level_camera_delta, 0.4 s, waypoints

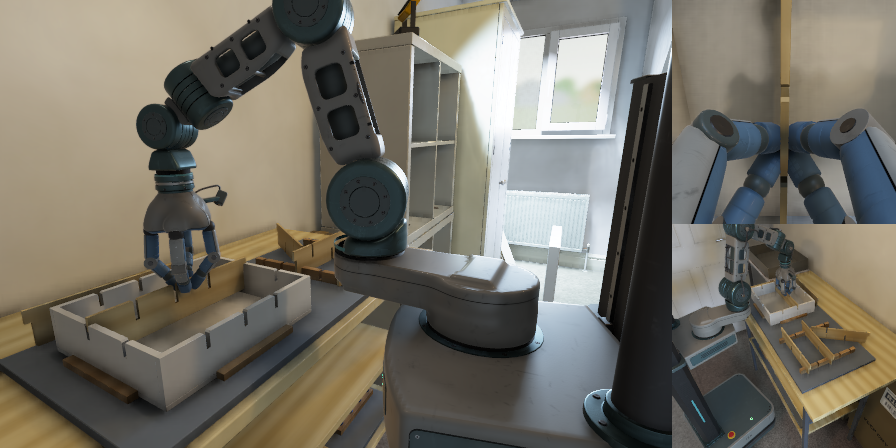R -266 245 622, 1 100 -1, 25 -2 -97, 6, tips 0 -12 156, 13 0 156, 0 13 156, -12 0 156. Base. Camera 1189, 0 23 97, 100 1 0

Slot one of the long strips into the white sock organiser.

R500514500500500500494t500521487i467500474m500466474r534500473 B500500500
